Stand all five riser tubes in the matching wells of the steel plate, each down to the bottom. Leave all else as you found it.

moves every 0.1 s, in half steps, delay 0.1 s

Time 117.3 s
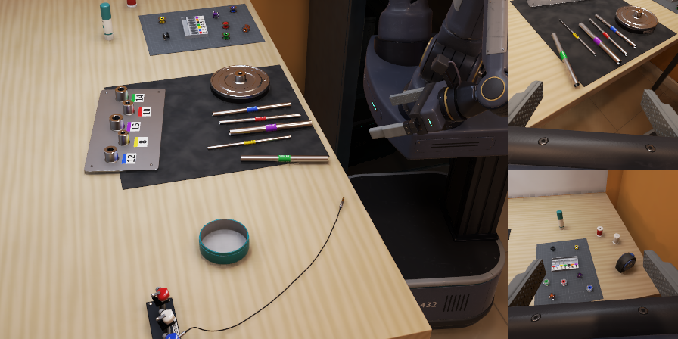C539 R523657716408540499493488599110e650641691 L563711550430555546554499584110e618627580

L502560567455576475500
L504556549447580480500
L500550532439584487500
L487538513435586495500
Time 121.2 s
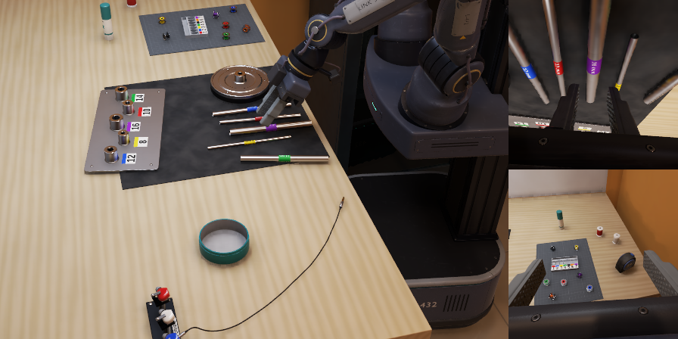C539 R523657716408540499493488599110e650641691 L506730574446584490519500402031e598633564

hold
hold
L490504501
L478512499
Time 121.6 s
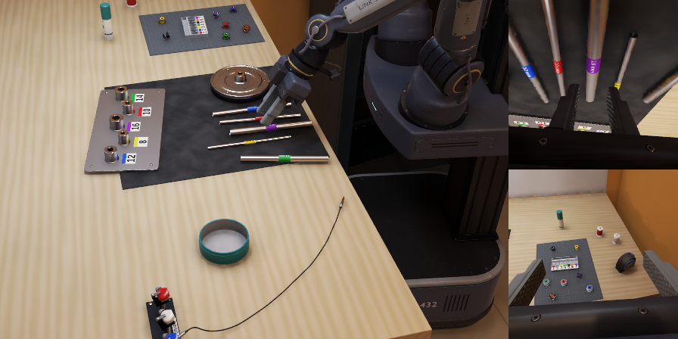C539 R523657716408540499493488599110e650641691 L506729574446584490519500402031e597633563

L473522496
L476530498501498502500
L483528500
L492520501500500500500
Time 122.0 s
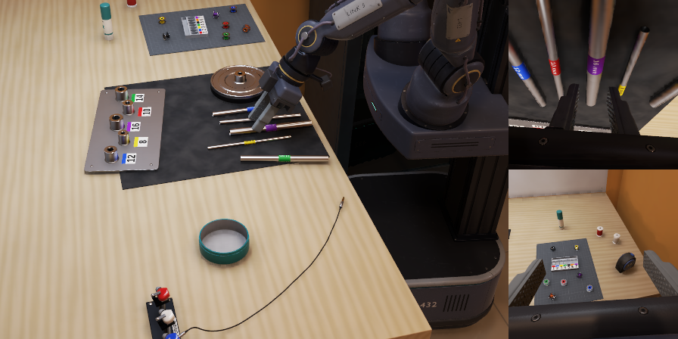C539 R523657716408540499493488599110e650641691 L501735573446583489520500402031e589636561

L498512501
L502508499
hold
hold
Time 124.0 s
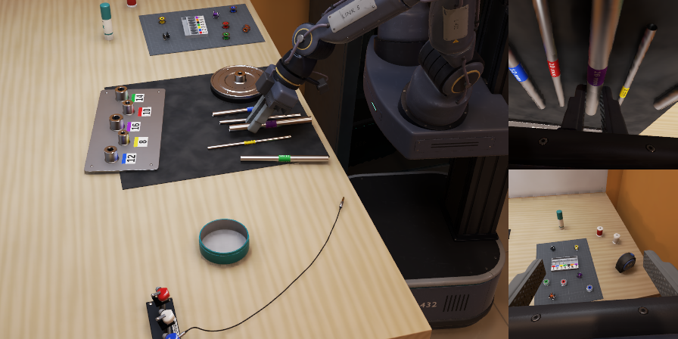C539 R523657716408540499493488599110e650641691 L499732573446583490515498401015e591635562

L461452503465548502500
L448460503454564501500
L442468505448574501500
L438472504442576503500
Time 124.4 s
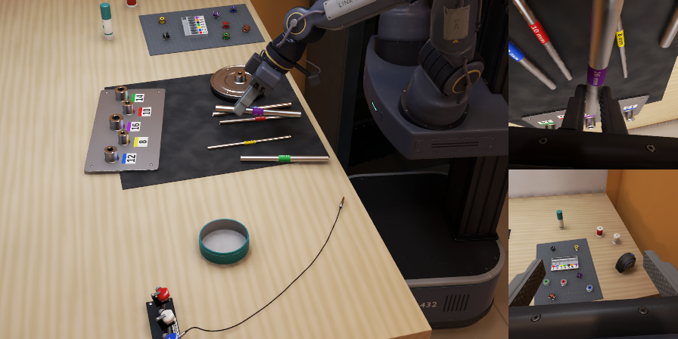C539 R523657716408540499493488599110e650641691 L490723574441580489477470407015e589636560

L436472505437578502500
L439474506437576502500
L438476504436574503500
L436478505432574504500
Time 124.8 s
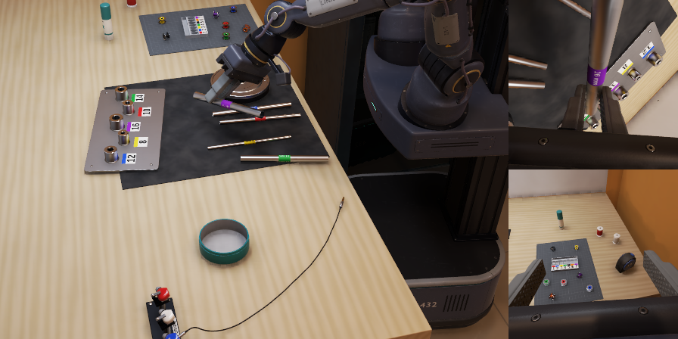C539 R523657716408540499493488599110e650641691 L476718575434574491436437456015e581641558

L438482504432570504500
L440482504432568504500
L438482504429570503500e459530486
L437484507425568505500e460532488
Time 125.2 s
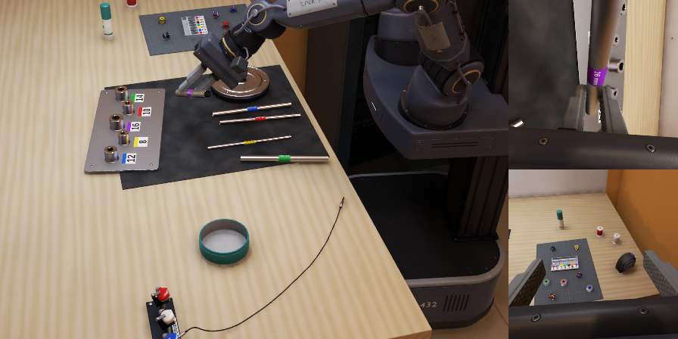C539 R523657716408540499493488599110e650640691 L463714576427568491433431527015e573646556

L436486505425566505500
L436486505425564505500
L438490504428560506500
L437502502436552505500
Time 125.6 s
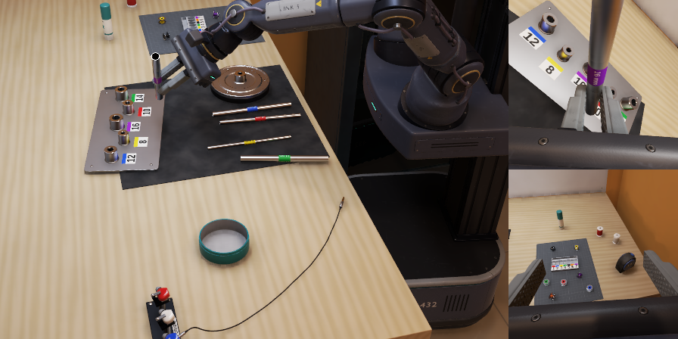C539 R523657716408540499493488599110e650641691 L448712577421561493463462585015e564653555

L437510501442544505500
L449516499457530504500
L461518498474518505500
L479512501488510502500
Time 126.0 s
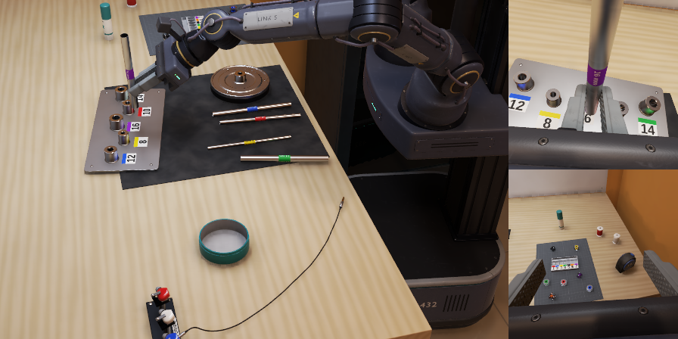C539 R523657716408540499493488599110e650641691 L436715577418557494490496599015e555660556

L491506499
L497502499498500501500
L500500500
hold
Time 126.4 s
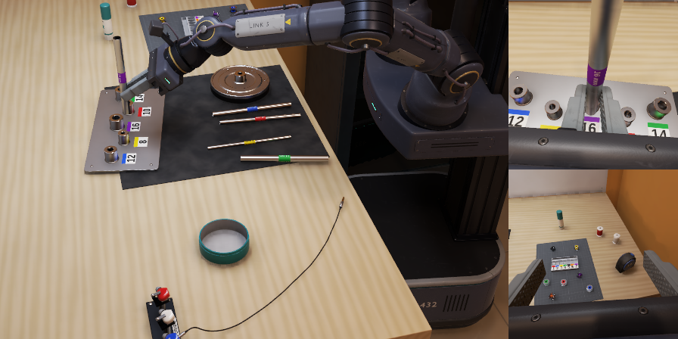C539 R523657716408540499493488599110e650641691 L433717577417556494493500600015e553661557

hold
hold
L498498501
L494498500
L489500499
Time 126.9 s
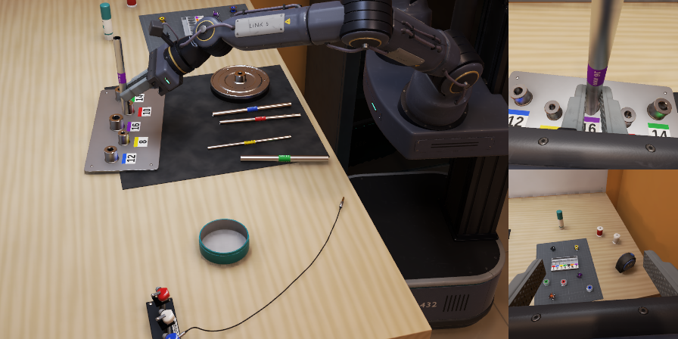C539 R523657716408540499493488599110e650641691 L433717577417556494493500600015e553662557

L489502499
L492502501
L492500501
L491500499
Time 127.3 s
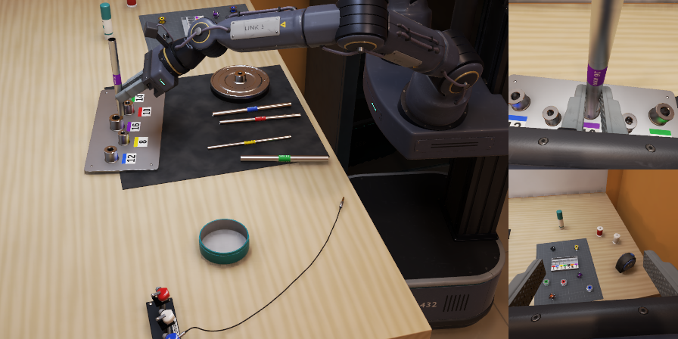C539 R523657716408540499493488599110e650641691 L430717577417556494493500600015e551664558

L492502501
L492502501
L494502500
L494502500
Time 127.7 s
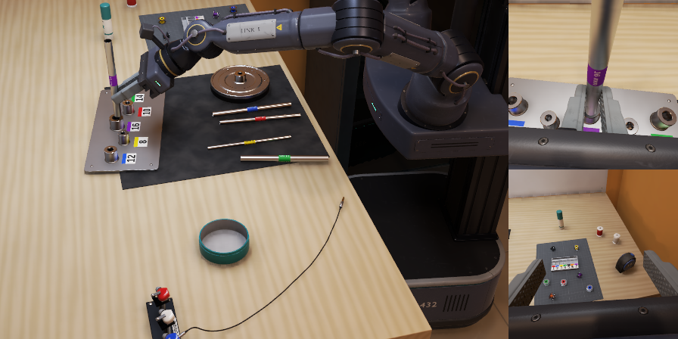C539 R523657716408540499493488599110e650641691 L428718576417556494493500600015e549666558

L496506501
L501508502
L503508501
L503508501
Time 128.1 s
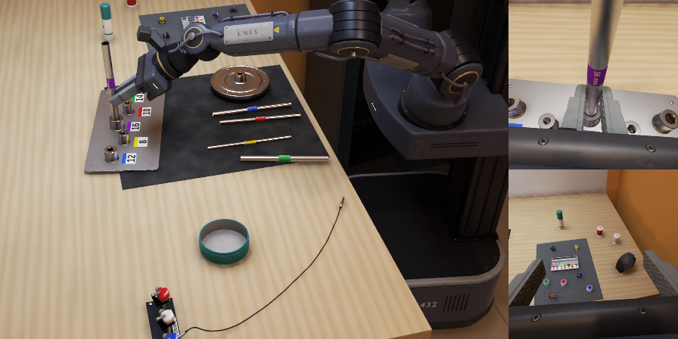C539 R523657716408540499493488599110e650641691 L427720576417556494493500600015e548666558

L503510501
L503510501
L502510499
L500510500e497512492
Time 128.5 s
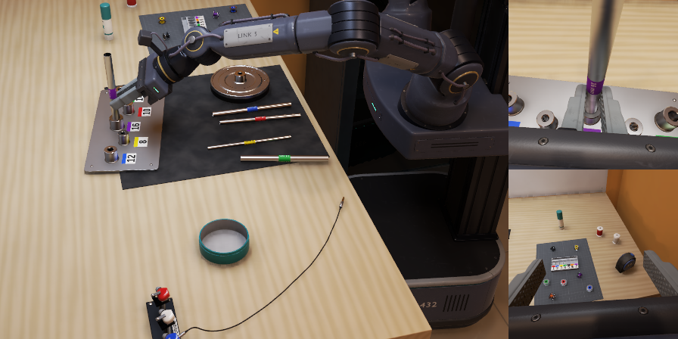C539 R523657716408540499493488599110e650641691 L428722576417556494493500600015e548667558

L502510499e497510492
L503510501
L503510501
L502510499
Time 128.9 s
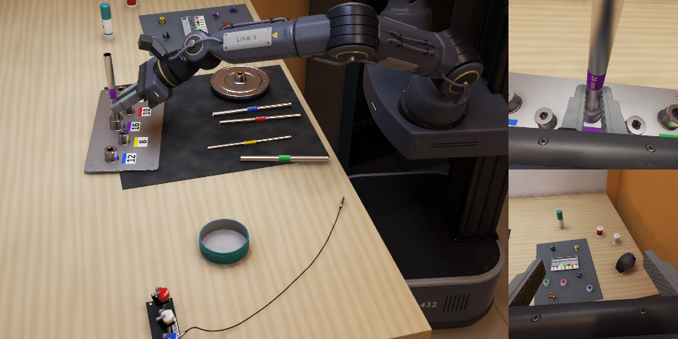C539 R523657716408540499493488599110e650640691 L428725576417556494493500600015e547668558

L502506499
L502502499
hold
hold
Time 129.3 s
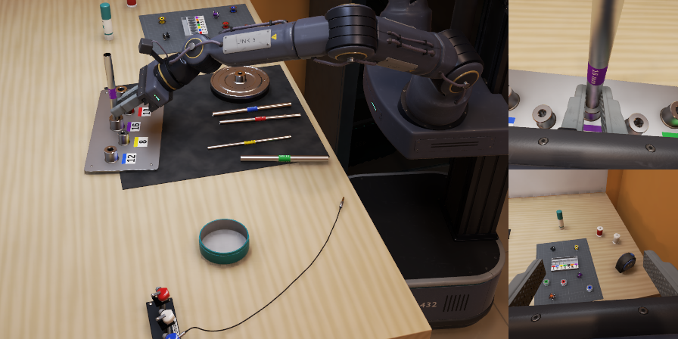C539 R523657716408540499493488599110e650640691 L428726576417556494493500600015e547669558

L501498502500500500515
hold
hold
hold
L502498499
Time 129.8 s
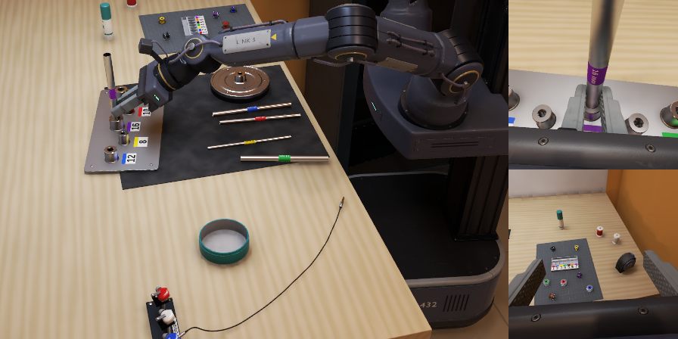C539 R523657716408540499493488599110e650640691 L427726576417556494493500600019e547669558

L502498499
L503496501
L510492503
L520486502
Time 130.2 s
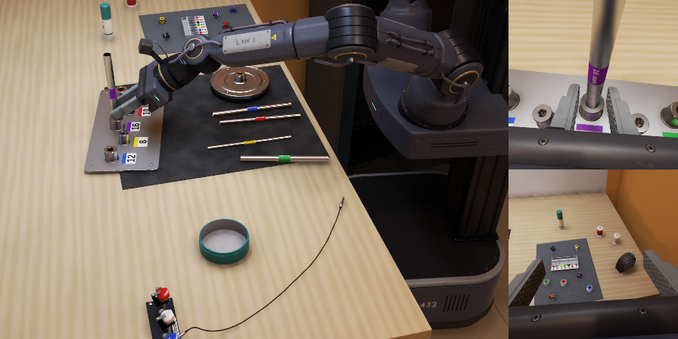C539 R523657716408540499493488599110e650640691 L428726577417556494493500600030e548668558

L535480503508494499500
L549476506518486498500
L558476510535474498500
L563478512552462497497
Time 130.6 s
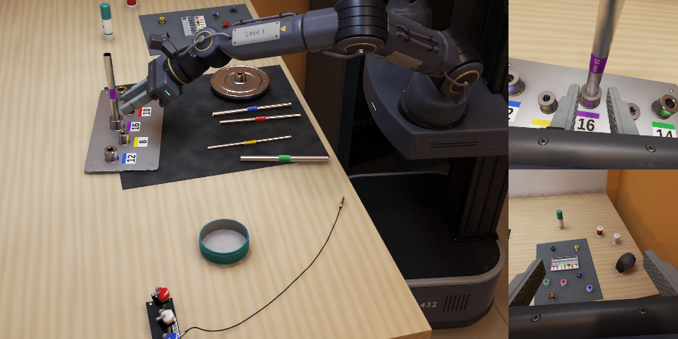C539 R523657716408540499493488599110e650640691 L436722577418557494485490598030e554660556

L565484516564450495500
L565490518572440494500e535472497
L565494518575436497500e535474497
L563494518575434497500e534474499
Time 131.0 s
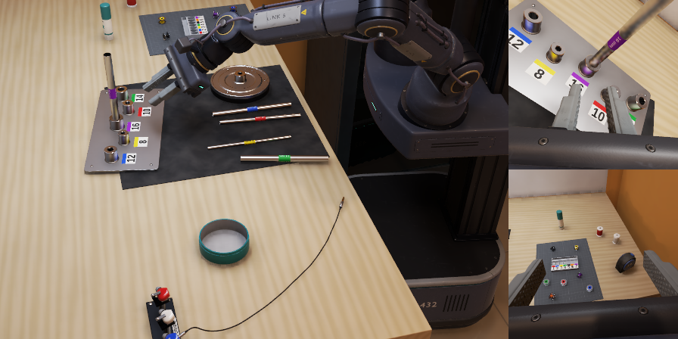C539 R523657716408540499493488599110e650641691 L449719580422563492451448570027e563653555

L566494520575430497500
L563498518573430496500
L565504518573428498500
L563510518571428499500
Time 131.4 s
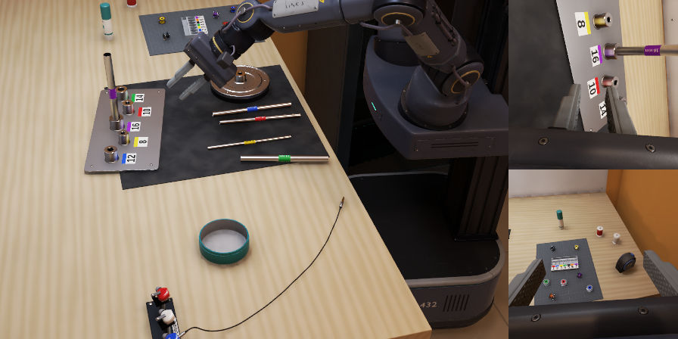C539 R523657716408540499493488599110e650641691 L463719584429569490430428502027e570647557

L563512518567428498500
L563512518565426499500e525482506
L565512518565422499500e525482506
L565514516565422499500e526482508
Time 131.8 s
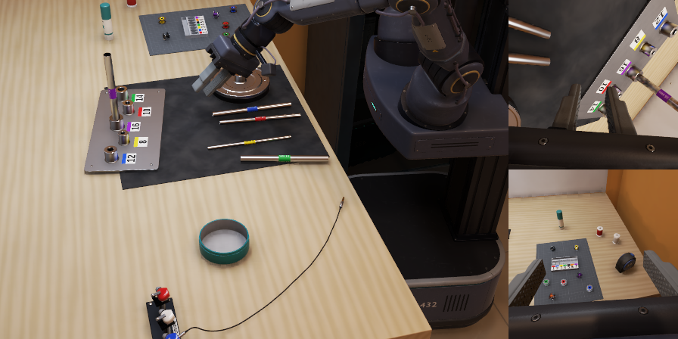C539 R523657716408540499493488599110e650641691 L477722588435575489448445434027e576643558

L563518516561422500500e522482509
L561522517557424499500e518486511
L552524516549434500500e513490508
L542526513540444501500
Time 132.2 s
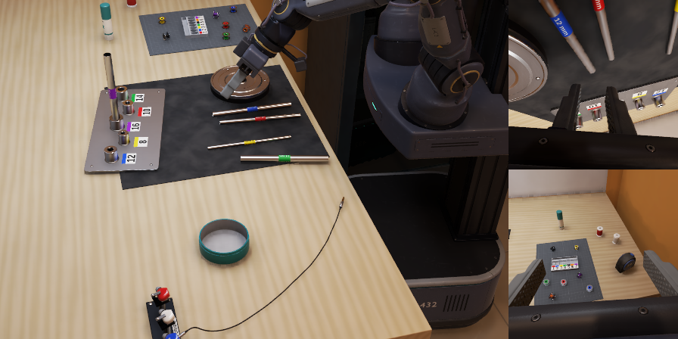C539 R523657716408540499493488599110e650641691 L490726591442580488497483402027e580639560

L528520507525462500500
L516514505515478499500
L510508503506490500500
hold
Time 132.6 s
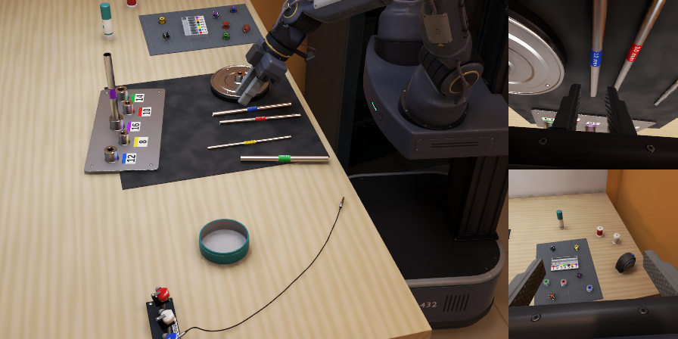C539 R523657716408540499493488599110e650640691 L495730592445582488522500402027e580639561

hold
hold
L493504498
L484510495500498500497
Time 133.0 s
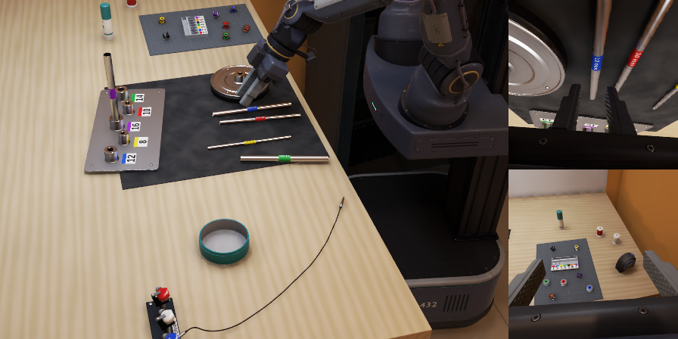C539 R523657716408540499493488599110e650640691 L495731592445582487522500402027e580639561

L479520495
L479526495
L484524495
L493518498
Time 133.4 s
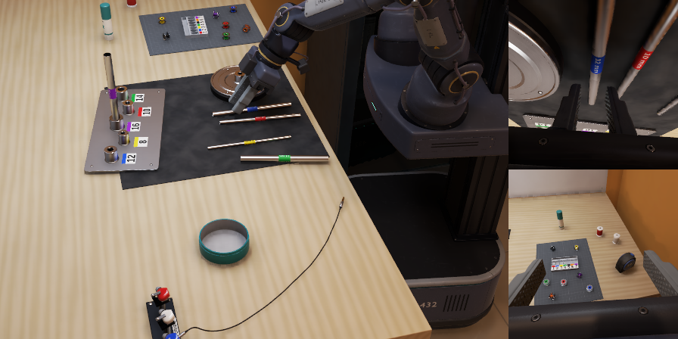C539 R523657716408540499493488599110e650640691 L490736591445583487523500403024e574642560

L498510501
L500506500
L502502499
hold
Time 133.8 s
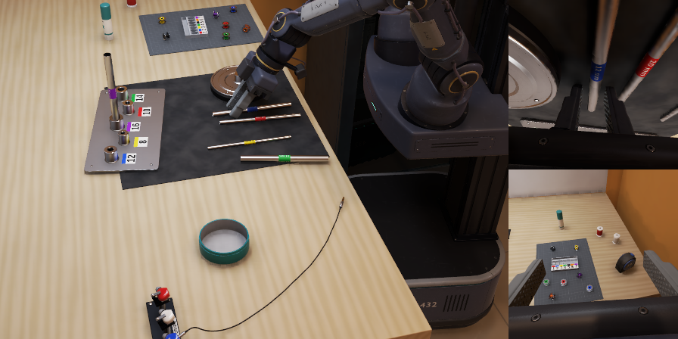C539 R523657716408540499493488599110e650640691 L490737591445582487523500403024e572643560

hold
L502500499500500500476
hold
hold
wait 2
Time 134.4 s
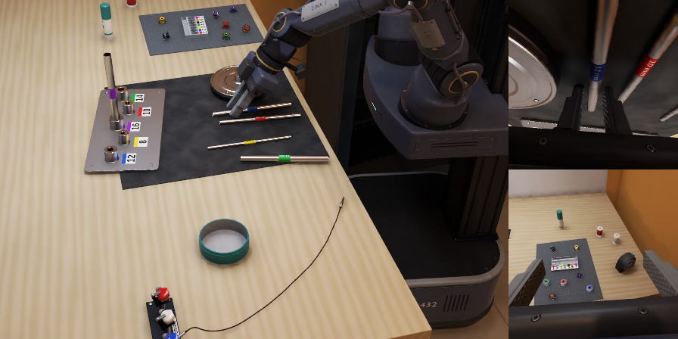C539 R523657716408540499493488599110e650640691 L490737591445582487523500403011e573643560

hold
hold
hold
L502490499
L502480499
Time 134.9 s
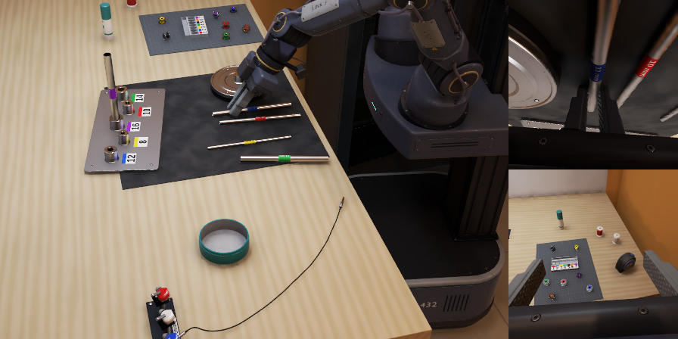C539 R523657716408540499493488599110e650640691 L490737591445582487523500403011e573643560

L495464498496506499500
L489454491489516499500
L479450482478534499500
L467452471466550499500
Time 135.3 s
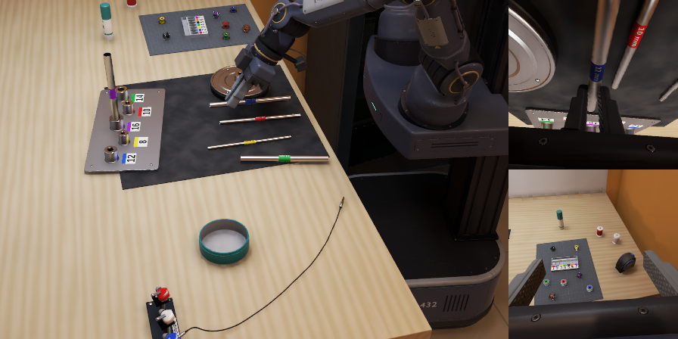C539 R523657716408540499493488599110e650640691 L487728589444582487510491401011e577641560

L455460462453564499500
L450470458445572500500e497516478
L448474454441578499500
L448474452438578498500
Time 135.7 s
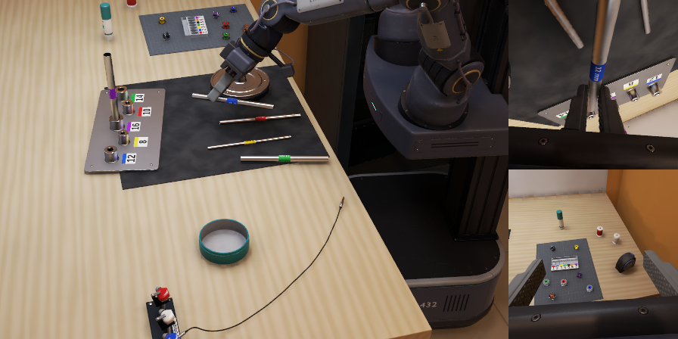C539 R523657716408540499493488599110e650641691 L477721580438577488461456419011e577644556

L446474455436576499500
L446478453432576500500
L446482455432574500500
L448484454432572500500
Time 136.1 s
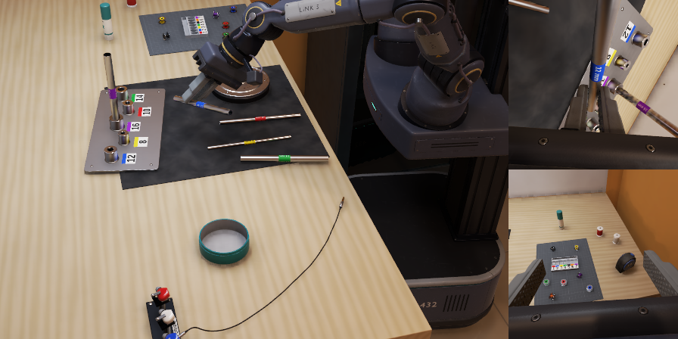C539 R523657716408540499493488599110e650641691 L465717570432572488431431479011e574648552

L448484452429570501500
L448486454429568501500e481536475
L447486457428566499500
L446488453426568500500
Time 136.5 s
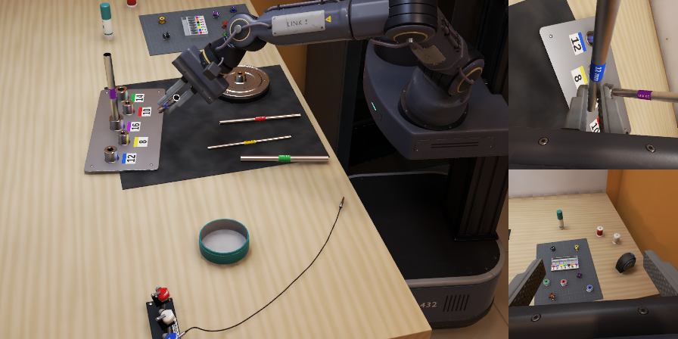C539 R523657716408540499493488599110e650641691 L453714560426566489438439550011e570656546

L445490456425566503500
L443492458427560502500
L444502466433552502500
L443510477444544502500
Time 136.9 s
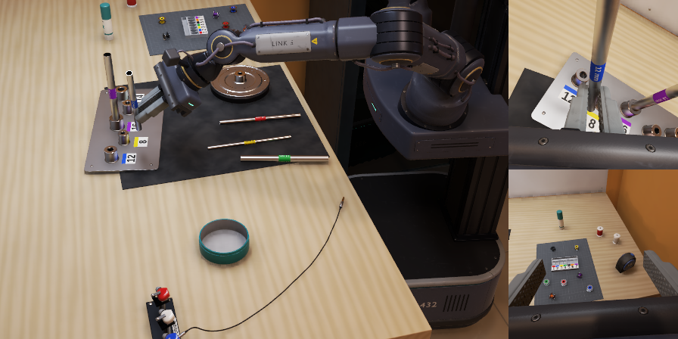C539 R523657716408540499493488599110e650641691 L441714551421560490472478593011e563665543

L451516485458532502500
L462518494473520501500
L477514500485510501500
L490506501
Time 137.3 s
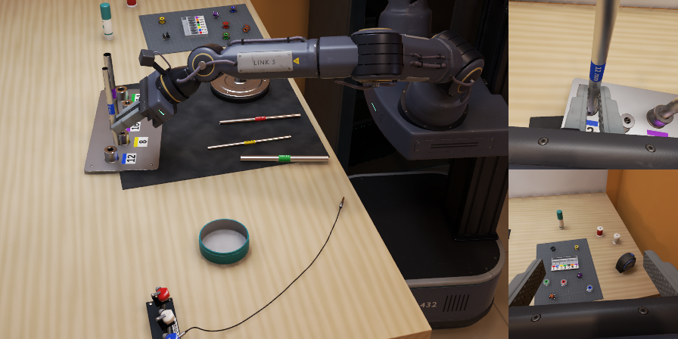C539 R523657716408540499493488599110e650641691 L432718549419557491488499599011e556673543

L497500499
hold
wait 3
L503498503
hold
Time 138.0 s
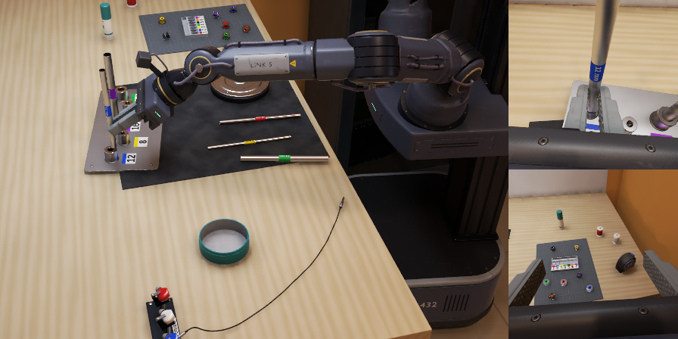C539 R523657716408540499493488599110e650641691 L431718549419557491488500599011e556674544

hold
hold
L500498500
L496500501
L492500501
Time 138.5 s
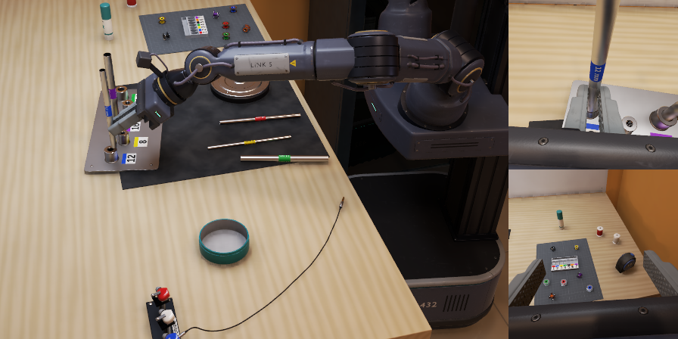C539 R523657716408540499493488599110e650641691 L431718549419557491488500599011e556674544

L492502501
L494502502
L499506503499502503500
L501508502
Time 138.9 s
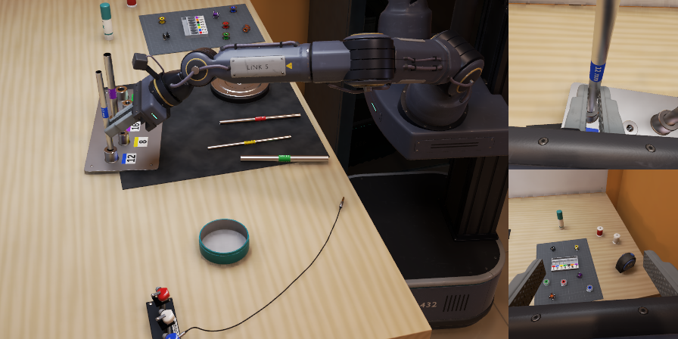C539 R523657716408540499493488599110e650641691 L429720549418557491489500599011e554675544

L502510499500500500500
L503510501
L503510501e498510494
L503508501
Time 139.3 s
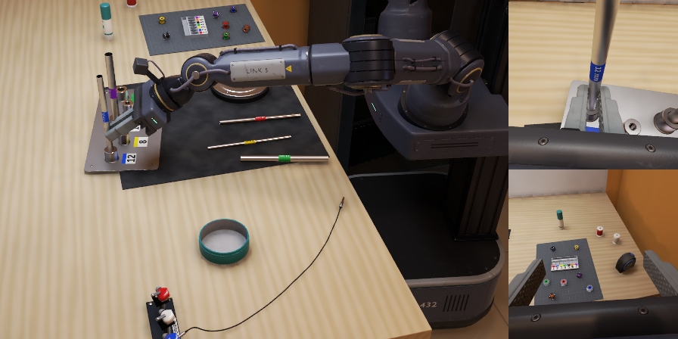C539 R523657716408540499493488599110e650641691 L429722549418557491489500599011e554677544

L503508501
L503510501
L503510501
L503510501
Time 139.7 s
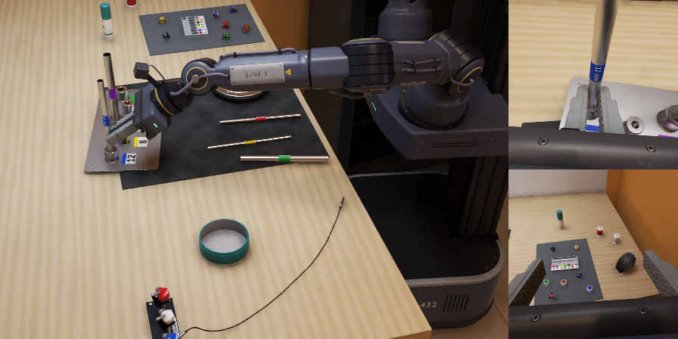C539 R523657716408540499493488599110e650640691 L429725549418557491489500599011e554678543

L503508501
L501508502
hold
hold
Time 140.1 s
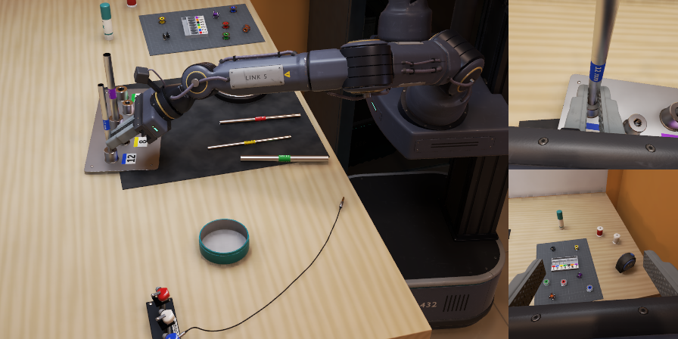C539 R523657716408540499493488599110e650640691 L429727548418557491489500599011e553678543

hold
L503498501500500500515
hold
hold
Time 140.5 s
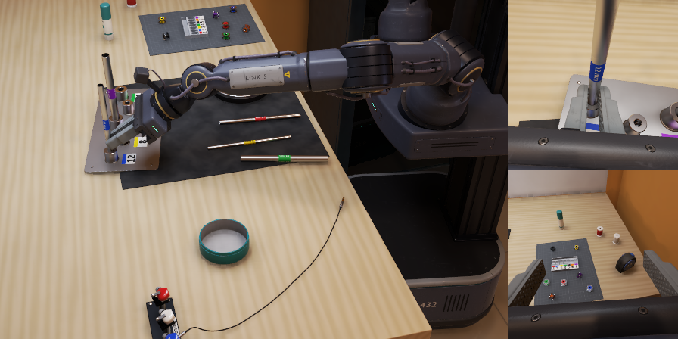C539 R523657716408540499493488599110e650640691 L429727549418557491489500599013e553678543

hold
L503498501
L507494502
L516488503
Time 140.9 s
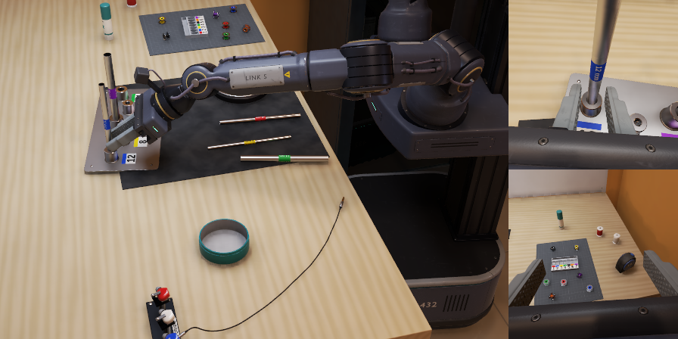C539 R523657716408540499493488599110e650640691 L430727549418557491489500599026e554678543

L531480504506496500500
L546474505515490499500
L561474504529482498500
L573476504544472498503e558456484
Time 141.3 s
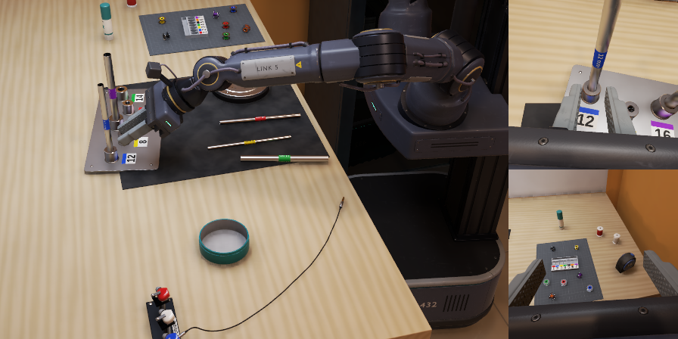C539 R523657716408540499493488599110e650640691 L439722549419558491481488597026e561669541

L577482503561460498500e561458486
L582486504573450496500e563456491
L584490503578444494500e563454498
L584492503578440492500e562456502
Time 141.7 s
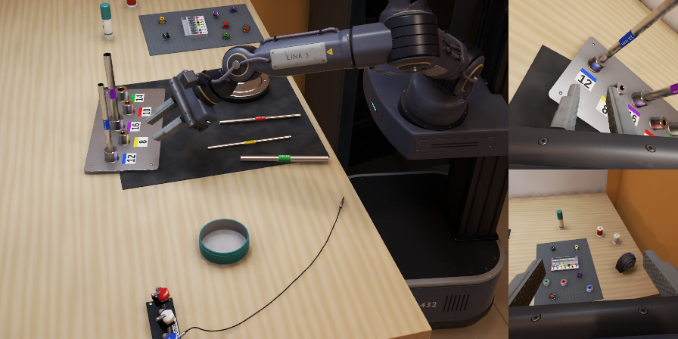C539 R523657716408540499493488599110e650641691 L456719549423564494451447569029e575660539

L584494503576438493500
L582498504573438492500
L583504501573436492500
L581508502571436490500
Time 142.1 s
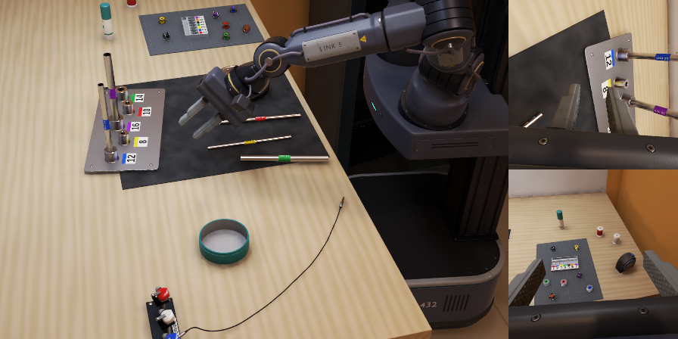C539 R523657716408540499493488599110e650641691 L473719549429570497430429503029e588650542

L583512501570434489500
L584512503568432489500
L584512503566430488500
L583512501563430487500
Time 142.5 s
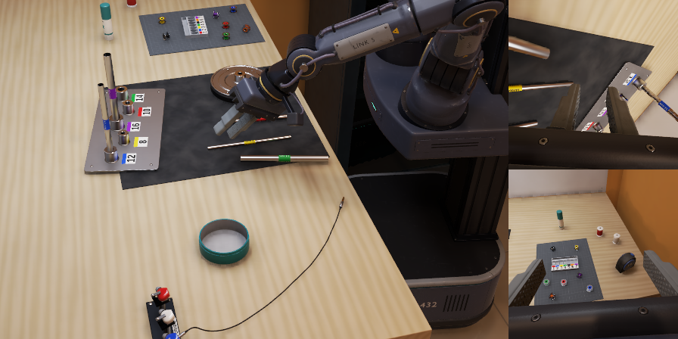C539 R523657716408540499493488599110e650641691 L491722549436577500441450437029e599642548

L578516501559432488500
L577522501555432487500
L564524501545442489500
L549524502535454492500
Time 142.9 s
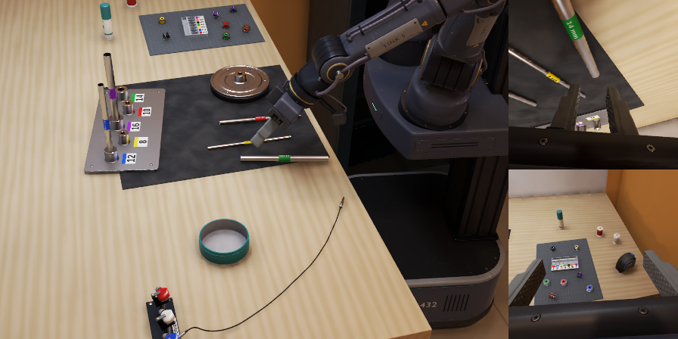C539 R523657716408540499493488599110e650641691 L507727549442581502478487403029e606636556

L534522501525470493500
L522516501515482495500
L511508501
hold
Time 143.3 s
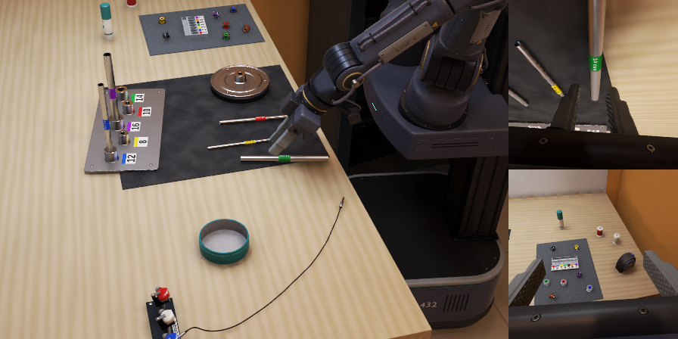C539 R523657716408540499493488599110e650641691 L512730549444583503495500400029e607635557

L501498502500500500500
L501498502
hold
L494504500500498500500
L485508499500494500500
L478518497500492500500
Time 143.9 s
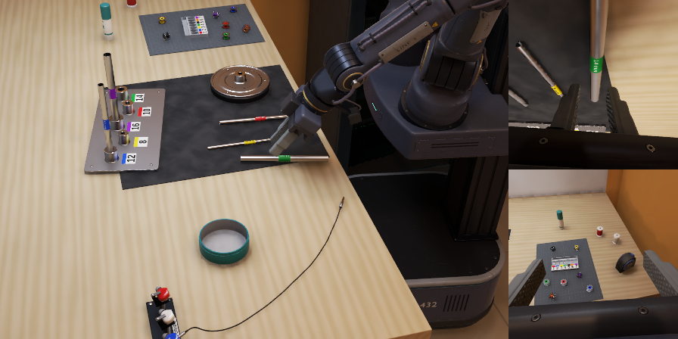C539 R523657716408540499493488599110e650641691 L511731549444583503496500400029e606636556

L474526498498492501500
L479528501500494500500
L490520501
L500514500
